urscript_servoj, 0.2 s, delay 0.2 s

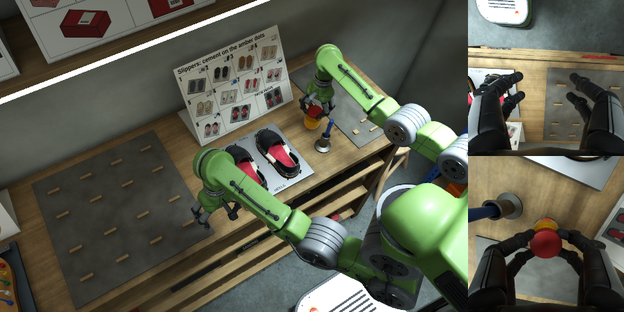R joints -8 32 36 34 45 -127 33, 642 -115 90, 0 0 -100, 94 35 0, 31, tips 19 -23 145, 18 24 146, -18 26 146, -18 -25 145. L joints 30 -18 93 44 105 165 -14, 435 401 182, 1 0 -100, -3 100 0, 74, tips 19 45 147, 18 -45 147, -18 -45 147, -18 44 147. Torso joints 741. Base. Camera 8 597 1192, 47 -28 -84, -51 -86 0
servoj([-0.1454, 0.5595, 0.6262, 0.5947, 0.7903, -2.2218, 0.5743]) # right
rq_move(192) # right
set_thumb([0.019, -0.023, 0.145]) # right
set_index([0.018, 0.024, 0.146]) # right
set_middle([-0.018, 0.026, 0.146]) # right
set_ring([-0.018, -0.025, 0.145]) # right
servoj([0.5245, -0.3175, 1.6318, 0.7614, 1.8328, 2.8809, -0.2397]) # left
rq_move(106) # left
set_thumb([0.019, 0.045, 0.147]) # left
set_index([0.018, -0.045, 0.147]) # left
set_middle([-0.018, -0.045, 0.147]) # left
set_ring([-0.018, 0.044, 0.147]) # left
set_torso([0.741])
set_base([0.000, 0.000, 0.0000])

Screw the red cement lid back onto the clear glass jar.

servoj([-0.1496, 0.5697, 0.6020, 0.5954, 0.7779, -2.2030, 0.5357]) # right
rq_move(222) # right
set_thumb([0.018, -0.001, 0.136]) # right
set_index([0.022, -0.010, 0.130]) # right
set_middle([-0.014, -0.010, 0.130]) # right
set_ring([-0.014, 0.011, 0.128]) # right
set_middle([-0.018, -0.044, 0.147]) # left
set_base([0.000, 0.000, -0.0002])
